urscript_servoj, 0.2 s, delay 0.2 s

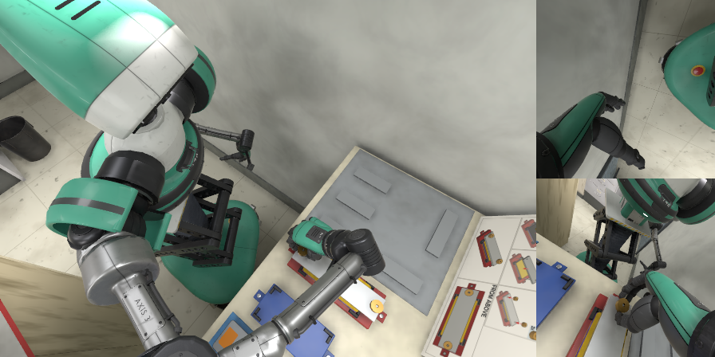R joints 112 46 -109 95 134 -88 -103, 426 -156 915, 0 -1 -100, -82 57 0, 25, tips 15 25 124, 24 64 125, 7 64 125, -10 40 67, -21 39 59. L joints -34 9 5 121 -7 -98 24, 96 308 605, -80 -2 -60, -51 -51 69, 96, tips 15 12 123, 21 -106 124, 4 -106 125, -13 -107 122, -28 -104 102. Torso joints 212. Base. Camera 385 -340 1574, -10 50 -86, 99 13 -4
servoj([1.9524, 0.8102, -1.9018, 1.6508, 2.3409, -1.5311, -1.8057]) # right
rq_move(189) # right
set_thumb([0.015, 0.025, 0.124]) # right
set_index([0.024, 0.064, 0.125]) # right
set_middle([0.007, 0.064, 0.125]) # right
set_ring([-0.010, 0.040, 0.067]) # right
set_little([-0.021, 0.039, 0.059]) # right
servoj([-0.5981, 0.1582, 0.0839, 2.1137, -0.1186, -1.7087, 0.4179]) # left
rq_move(0) # left
set_thumb([0.015, 0.012, 0.123]) # left
set_index([0.021, -0.106, 0.124]) # left
set_middle([0.004, -0.106, 0.125]) # left
set_ring([-0.013, -0.107, 0.122]) # left
set_little([-0.028, -0.104, 0.102]) # left
set_torso([0.212])
set_base([0.000, 0.000, 0.0000])

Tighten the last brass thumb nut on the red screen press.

servoj([2.0441, 1.1170, -1.9787, 1.9571, 2.2113, -1.0214, -1.0628]) # right
rq_move(244) # right
set_thumb([0.018, 0.059, 0.112]) # right
set_index([0.022, 0.049, 0.120]) # right
set_middle([0.005, 0.050, 0.119]) # right
set_ring([-0.010, 0.040, 0.062]) # right
set_little([-0.020, 0.040, 0.055]) # right
servoj([-0.5971, 0.1584, 0.0838, 2.1110, -0.1183, -1.7070, 0.4177]) # left
set_base([0.000, 0.000, 0.0002])
